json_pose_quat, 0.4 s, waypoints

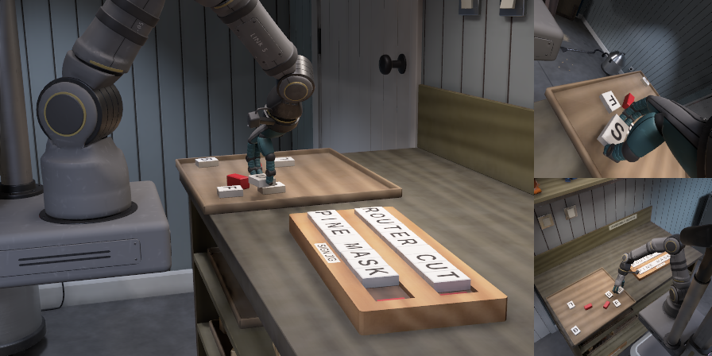R 374 174 55, 0 0 -100, -26 97 0, 42, tips 13 12 104, 17 66 105, 3 67 105. Base. Camera 91 -1162 369, 21 95 -23, 98 -22 -3
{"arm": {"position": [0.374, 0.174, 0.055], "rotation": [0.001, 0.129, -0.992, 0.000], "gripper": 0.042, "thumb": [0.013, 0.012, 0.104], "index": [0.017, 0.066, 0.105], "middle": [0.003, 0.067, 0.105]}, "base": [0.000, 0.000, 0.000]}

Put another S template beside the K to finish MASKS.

{"arm": {"position": [0.409, 0.048, 0.074], "rotation": [0.000, -0.098, -0.995, -0.001], "gripper": 0.027, "thumb": [0.014, 0.025, 0.102], "index": [0.017, 0.058, 0.104], "middle": [0.003, 0.061, 0.104]}}
